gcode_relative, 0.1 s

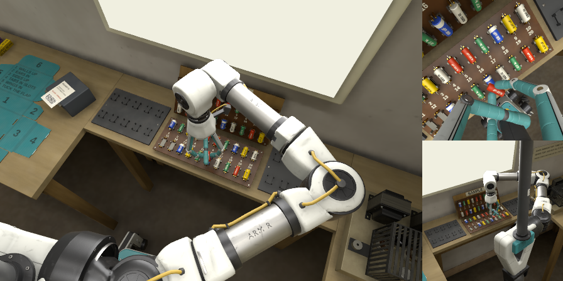R 456 -215 64, -5 -10 -99, -97 -23 7, 38, tips 0 53 154, 11 4 199, -10 5 199. Base. Camera 95 -335 873, 45 13 -88, 24 -97 -2

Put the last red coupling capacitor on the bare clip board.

G91 G1 X5.4 Y24.5 Z-2.5 A-0.8 B-0.3 C-4.3 S22.9
